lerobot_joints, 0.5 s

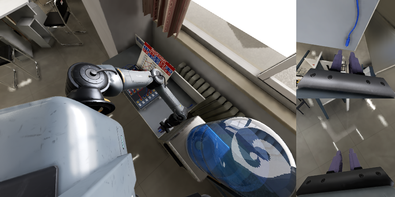R joints -2 3 -116 73 -36 -48 145, -278 33 820, -51 5 -86, -2 100 7, 24. L joints 49 21 -95 74 -68 -5 -19, 293 78 868, -42 -16 -89, 36 -93 0, 24. Torso joints 637. Base. Head 74 69. Camera 175 54 1744, 10 35 -93, 96 -27 0
{"right_j1.pos": -1.8, "right_j2.pos": 3.5, "right_j3.pos": -116.1, "right_j4.pos": 73.2, "right_j5.pos": -35.6, "right_j6.pos": -47.9, "right_j7.pos": 145.2, "right_grip.pos": 25, "left_j1.pos": 49.5, "left_j2.pos": 20.8, "left_j3.pos": -95.2, "left_j4.pos": 74.4, "left_j5.pos": -68.3, "left_j6.pos": -5.2, "left_j7.pos": -19.0, "left_grip.pos": 25, "t1.pos": 636.6, "forward.pos": 0.0, "left.pos": 0.0, "turn_left.pos": 0.0, "pan.pos": 74.1, "tilt.pos": 68.7}

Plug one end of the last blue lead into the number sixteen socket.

{"right_j1.pos": -1.7, "right_j2.pos": 3.5, "right_j3.pos": -116.1, "right_j4.pos": 73.2, "right_j5.pos": -35.6, "right_j6.pos": -47.8, "right_j7.pos": 145.2, "right_grip.pos": 25, "left_j1.pos": 49.1, "left_j2.pos": 19.1, "left_j3.pos": -95.6, "left_j4.pos": 69.8, "left_j5.pos": -68.2, "left_j6.pos": -2.5, "left_j7.pos": -21.6, "left_grip.pos": 25, "t1.pos": 636.6, "forward.pos": 0.2, "left.pos": 0.2, "turn_left.pos": 0.0, "pan.pos": 74.1, "tilt.pos": 68.7}
